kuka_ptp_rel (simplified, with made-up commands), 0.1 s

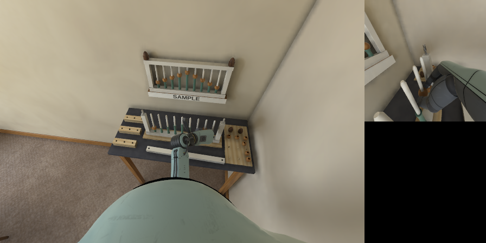R joints 9 0 105 -46 -70 117, 588 -228 930, 70 -21 -68, -29 -96 0, 13, tips 20 33 149, 20 78 151, 9 52 82, -13 49 73. Torso joints 715. Base. Head -9 53. Camera 104 -12 1687, 60 -10 -79, -16 -99 0

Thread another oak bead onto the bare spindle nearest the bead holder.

PTP_REL {A1 -0.01, A2 -0.04, A3 -0.93, A4 -0.28, A5 0.66, A6 0.76}
GRIP(0.0)
